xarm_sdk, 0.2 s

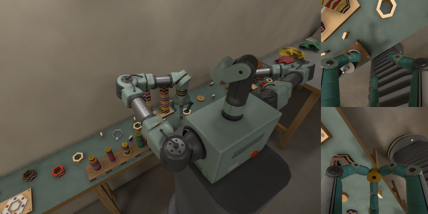R 309 -414 67, 0 0 -100, -50 86 0, 25, tips 0 -21 132, 17 9 132, -19 9 132. L 374 -47 151, 0 0 -100, -10 -100 0, 65, tips 0 41 143, 35 -20 142, -35 -20 142. Base. Camera -232 392 924, 64 -33 -69, -51 -86 -7
right.set_servo_cartesian([308.5, -413.8, 66.8, -180.0, 0.0, -149.9])
right.set_gripper_position(149)
right.move_thumb(0.0, -21.0, 131.6)
right.move_index(17.2, 9.2, 131.6)
right.move_middle(-18.6, 9.4, 131.7)
left.set_servo_cartesian([374.4, -47.1, 150.9, -179.8, 0.0, -5.5])
left.set_gripper_position(386)
left.move_thumb(0.0, 40.6, 143.1)
left.move_index(35.0, -20.1, 142.2)
left.move_middle(-34.6, -19.9, 142.1)
base.move(0.0, 0.0, 0.0)

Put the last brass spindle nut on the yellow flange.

right.set_servo_cartesian([308.5, -414.2, 66.7, -180.0, 0.0, -149.9])
right.set_gripper_position(60)
right.move_thumb(0.0, -16.7, 129.1)
right.move_index(9.9, 5.1, 127.3)
right.move_middle(-11.0, 5.5, 127.5)
left.set_servo_cartesian([374.4, -47.4, 150.9, -179.8, 0.0, -5.5])
left.set_gripper_position(391)
left.move_thumb(0.0, 40.2, 142.7)
left.move_index(35.3, -20.3, 142.3)
left.move_middle(-35.0, -19.9, 142.2)
base.move(0.0, -51.7, 0.0)
